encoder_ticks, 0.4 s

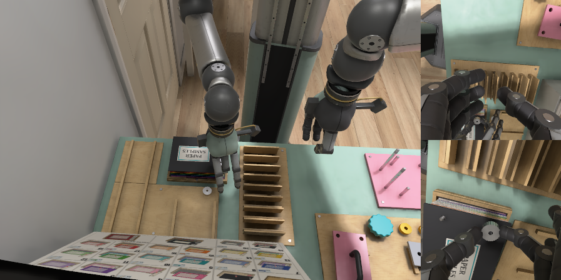R joints -9 6 -27 106 8 -96 -11, 370 -100 65, 0 0 -100, 86 51 0, 19, tips 0 -20 145, 23 78 145, 0 18 146, -23 78 145. L joints 88 30 -112 127 -72 -16 17, 353 119 217, 1 0 -100, 98 20 1, 15, tips 0 17 145, 23 -16 147, 0 -15 147, -23 -16 147. Torso joints 912. Base. Camera 793 0 783, -55 -17 -82, -26 96 -2
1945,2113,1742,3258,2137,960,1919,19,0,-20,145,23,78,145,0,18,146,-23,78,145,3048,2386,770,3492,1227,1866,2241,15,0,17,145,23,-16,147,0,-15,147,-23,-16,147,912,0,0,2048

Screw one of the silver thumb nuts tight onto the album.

1972,2140,1667,3250,2376,957,2340,5,0,-10,141,23,77,146,0,5,141,-23,79,145,3048,2386,770,3492,1227,1866,2241,15,0,17,145,23,-16,147,0,-16,146,-23,-16,147,912,0,0,2048
